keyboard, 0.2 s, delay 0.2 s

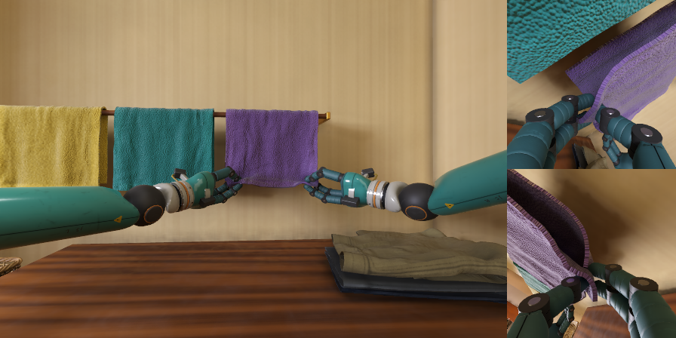R 151 34 609, -71 -12 69, 34 80 49, 0, tips 0 -9 147, 12 5 147, -12 7 148. L -47 31 592, 62 -14 77, 38 -81 -44, 0, tips 0 7 146, 12 -5 147, -12 -5 148. Base. Head -4 0. Camera 994, 0 0 100, 100 0 0

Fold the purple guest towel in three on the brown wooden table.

R> d1 r3 s11 k2 j1 L> r4 s12 k2 l2
